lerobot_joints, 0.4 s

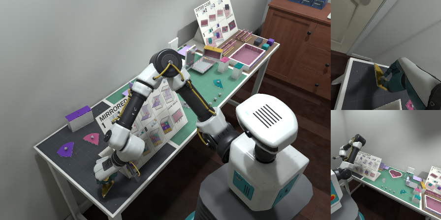R joints -5 139 118 -100 39 -113, 461 -349 63, -5 -20 -98, 97 -23 0, 0, tips 15 38 124, 15 61 125, 7 45 62, -10 42 56, -22 42 51. Torso joints 195. Base. Camera 625 217 997, -43 -57 -70, -81 59 3
{"j1.pos": -5.2, "j2.pos": 139.2, "j3.pos": 117.6, "j4.pos": -100.4, "j5.pos": 39.2, "j6.pos": -113.1, "grip.pos": 0, "thumb_x.pos": 14.9, "thumb_y.pos": 38.2, "thumb_z.pos": 124.0, "index_x.pos": 15.5, "index_y.pos": 61.0, "index_z.pos": 124.9, "middle_x.pos": 6.8, "middle_y.pos": 45.0, "middle_z.pos": 62.4, "ring_x.pos": -9.9, "ring_y.pos": 42.2, "ring_z.pos": 56.2, "little_x.pos": -21.9, "little_y.pos": 41.5, "little_z.pos": 50.9, "t1.pos": 194.7, "forward.pos": 0.0, "left.pos": 0.0, "turn_left.pos": 0.0}

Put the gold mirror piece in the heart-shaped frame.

{"j1.pos": -6.5, "j2.pos": 140.6, "j3.pos": 106.0, "j4.pos": -89.5, "j5.pos": 48.4, "j6.pos": -113.1, "grip.pos": 0, "thumb_x.pos": 16.6, "thumb_y.pos": 52.9, "thumb_z.pos": 118.7, "index_x.pos": 17.3, "index_y.pos": 47.8, "index_z.pos": 120.6, "middle_x.pos": 6.8, "middle_y.pos": 45.0, "middle_z.pos": 62.3, "ring_x.pos": -10.0, "ring_y.pos": 43.6, "ring_z.pos": 55.5, "little_x.pos": -21.4, "little_y.pos": 41.3, "little_z.pos": 50.8, "t1.pos": 194.7, "forward.pos": 0.1, "left.pos": 0.1, "turn_left.pos": 0.0}
